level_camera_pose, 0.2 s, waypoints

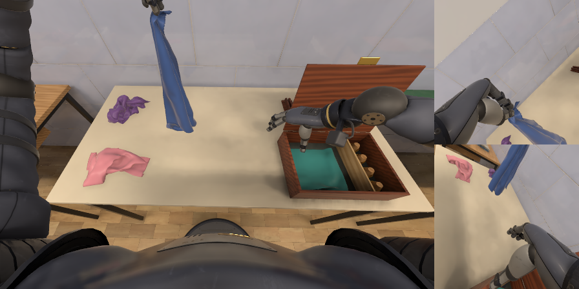R 220 401 283, 0 100 0, -71 0 71, 96, tips 15 -13 123, 21 106 124, 4 106 125, -13 106 122, -28 105 102. L -128 110 427, 7 97 25, -26 26 -93, 0, tips 15 -36 125, 21 -49 125, 7 -49 126, -13 -47 121, -28 -49 109. Base. Head 0 57. Camera 623, 0 84 54, 100 0 0
R555600321500600500429500571096t500500500i500500500m500500500r500500500l500500500 L468528357507597525474526407000t500500500i500500500m500500500r500500500l500500500 B500500500 E500500

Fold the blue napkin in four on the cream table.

Lt504464483i499517492m498510495
